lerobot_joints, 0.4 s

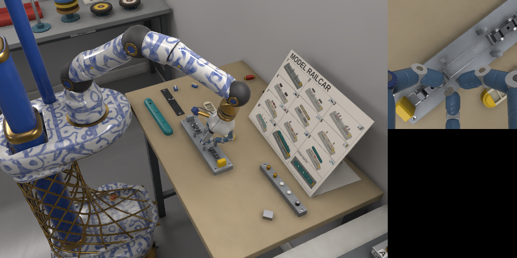R joints 48 50 2 67 4 86 -73, 410 -349 69, -18 33 -93, 90 43 -3, 21, tips 0 -20 132, 14 8 131, -16 10 133. Torso joints 541. Base. Camera 9 -1176 950, 28 69 -67, 91 -41 -3
{"j1.pos": 48.4, "j2.pos": 49.6, "j3.pos": 1.6, "j4.pos": 66.6, "j5.pos": 4.0, "j6.pos": 85.6, "j7.pos": -73.4, "grip.pos": 15, "thumb_x.pos": 0.0, "thumb_y.pos": -19.8, "thumb_z.pos": 132.4, "index_x.pos": 14.2, "index_y.pos": 8.4, "index_z.pos": 131.1, "middle_x.pos": -16.2, "middle_y.pos": 10.2, "middle_z.pos": 132.7, "t1.pos": 541.1, "forward.pos": 0.0, "left.pos": 0.0, "turn_left.pos": 0.0}

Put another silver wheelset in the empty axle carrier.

{"j1.pos": 49.3, "j2.pos": 56.9, "j3.pos": 0.7, "j4.pos": 56.3, "j5.pos": 2.8, "j6.pos": 88.9, "j7.pos": -74.4, "grip.pos": 12, "thumb_x.pos": 0.0, "thumb_y.pos": -17.7, "thumb_z.pos": 131.5, "index_x.pos": 14.8, "index_y.pos": 8.5, "index_z.pos": 131.2, "middle_x.pos": -14.6, "middle_y.pos": 8.0, "middle_z.pos": 130.9, "t1.pos": 541.2, "forward.pos": 0.0, "left.pos": -0.1, "turn_left.pos": 0.0}
